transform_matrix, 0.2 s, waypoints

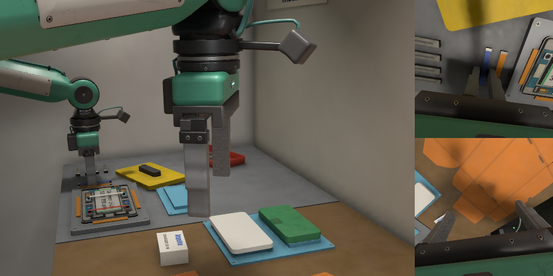R 530 11 194, 0 0 -100, 0 -100 0, 110. L 133 492 15, 1 0 -100, 48 -88 0, 16. Base. Camera 622 -423 353, -21 95 -24, 98 21 -3
right matrix: 1.000 0.001 -0.002 0.530 0.001 -1.000 -0.002 0.011 -0.002 0.002 -1.000 0.194; gripper: 0.110
left matrix: 0.878 0.478 0.007 0.133 0.478 -0.878 0.001 0.492 0.007 0.003 -1.000 0.015; gripper: 0.016
base: 0.000 0.000 0.000

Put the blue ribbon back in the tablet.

right matrix: 1.000 0.000 -0.001 0.530 0.000 -1.000 -0.001 0.011 -0.001 0.001 -1.000 0.194
left matrix: 0.883 0.470 0.006 0.134 0.470 -0.883 0.000 0.492 0.006 0.003 -1.000 0.014
